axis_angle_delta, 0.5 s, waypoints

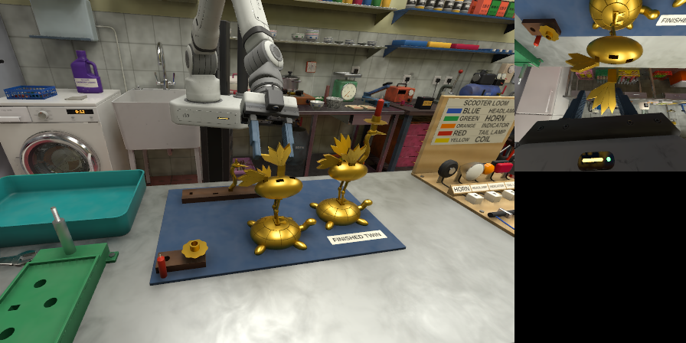R 689 334 232, 72 18 -67, -33 94 -10, 54. Camera 1118 340 408, -89 -7 -45, -11 99 5

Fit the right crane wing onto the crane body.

position: 0.1 -0.1 -1.8; rotation: 0.79 0.61 -0.06 0.6; gripper: 4.4
